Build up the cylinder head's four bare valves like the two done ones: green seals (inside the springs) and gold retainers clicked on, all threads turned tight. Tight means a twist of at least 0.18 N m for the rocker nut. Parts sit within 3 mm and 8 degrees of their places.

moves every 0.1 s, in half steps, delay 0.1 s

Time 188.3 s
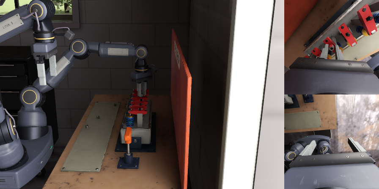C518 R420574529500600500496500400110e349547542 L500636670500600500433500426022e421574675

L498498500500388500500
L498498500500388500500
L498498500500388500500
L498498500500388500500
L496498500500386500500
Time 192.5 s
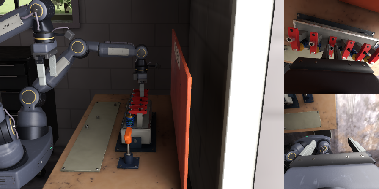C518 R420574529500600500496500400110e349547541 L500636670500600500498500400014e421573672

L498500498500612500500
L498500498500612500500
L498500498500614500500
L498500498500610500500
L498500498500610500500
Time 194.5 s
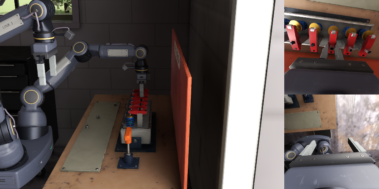C518 R420574529500600500496500400110e349547541 L500636670500600500502500600022e422579682

hold
hold
hold
L498496502
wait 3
L496500500500462500500e502504502
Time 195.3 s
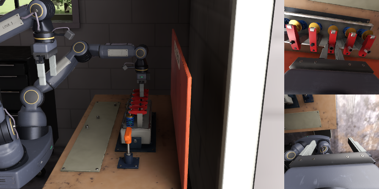C518 R420574529500600500496500400110e349547542 L500636671500600500501500600022e422579682

L496500500500422500500
L498498500500400500500
L498496498500392500500
L498498498500388500500
L498498500500390500500
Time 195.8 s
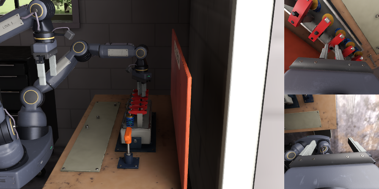C518 R420574529500600500496500400110e349547541 L500636671500600500431500573022e422578681

L498498500500388500500
L498498498500388500500
L498498498500388500500
L496498500500388500500
L496498500500390498500
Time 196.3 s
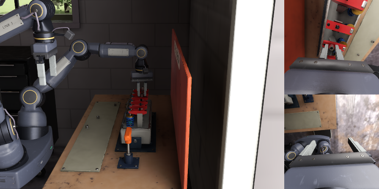C518 R420574529500600500496500400110e349547541 L500636671500600500402500478022e422576677

L498498500500388500500
L498498498500388500500
L498500498500386500500
L496498500500388500500
L498498500500390500500
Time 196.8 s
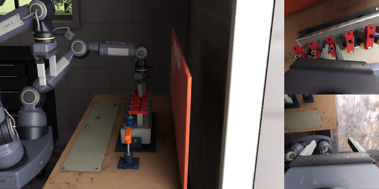C518 R420574529500600500496500400110e349547541 L500636670500600500468500405022e421573673

L498498500500388500500
L498498498500388500500
L498498500500386500500
L498498500500386500500
L498500500500390500500
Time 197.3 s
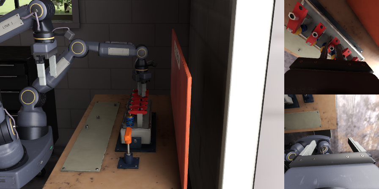C518 R420574529500600500496500400110e349547541 L500636671500600500565500424022e421572668

L498498498500388500500e501498490
L496498498500386500500
L496498500500386500500
L498500500500388500500
L498498500500388498500
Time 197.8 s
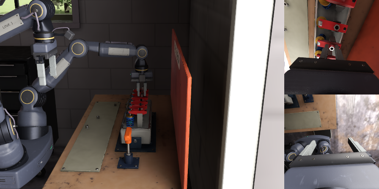C518 R420574529500600500496500400110e349547542 L500636671500600500599500517022e422571665

L498498500500388498500
L498498500500388500500
L498500498500390500500
L498498498500394500478
L498498500500414500500
